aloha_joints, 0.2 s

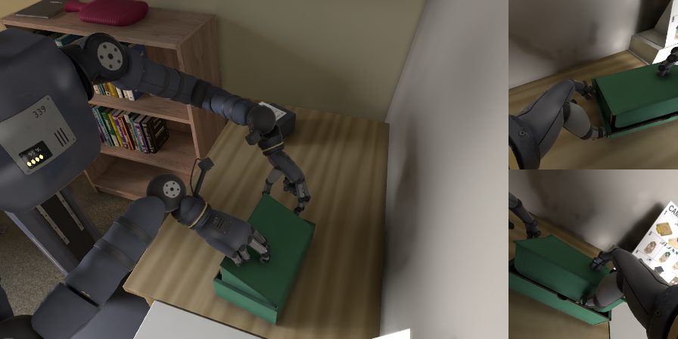R joints 63 12 -81 103 15 -87 86, 540 72 893, 23 14 -96, 97 1 23, 64, tips 15 6 125, 24 84 126, 6 88 126, -10 41 64, -22 39 59. L joints 21 49 -21 107 56 -61 42, 549 242 864, 1 -48 -88, -100 -7 3, 70, tips 12 -5 124, 24 -92 125, 6 -88 125, -10 -41 66, -22 -40 59. Torso joints 661. Base. Camera 718 -240 1505, -32 63 -71, 89 45 -1
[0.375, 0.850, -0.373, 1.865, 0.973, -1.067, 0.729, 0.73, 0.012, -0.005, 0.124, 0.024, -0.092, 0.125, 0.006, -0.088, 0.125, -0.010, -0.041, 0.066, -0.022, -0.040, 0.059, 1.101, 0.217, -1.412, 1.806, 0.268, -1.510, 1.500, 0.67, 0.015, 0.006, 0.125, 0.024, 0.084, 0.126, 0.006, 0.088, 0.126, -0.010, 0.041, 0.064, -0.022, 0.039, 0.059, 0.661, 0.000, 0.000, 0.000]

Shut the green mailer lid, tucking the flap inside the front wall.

[0.401, 0.844, -0.390, 1.861, 0.973, -1.113, 0.743, 0.74, 0.015, -0.005, 0.124, 0.022, -0.090, 0.126, 0.006, -0.088, 0.125, -0.010, -0.041, 0.065, -0.022, -0.040, 0.058, 1.097, 0.216, -1.438, 1.823, 0.255, -1.520, 1.530, 0.52, 0.015, 0.013, 0.125, 0.024, 0.078, 0.126, 0.006, 0.081, 0.126, -0.010, 0.040, 0.066, -0.021, 0.039, 0.059, 0.660, 0.000, 0.000, 0.000]
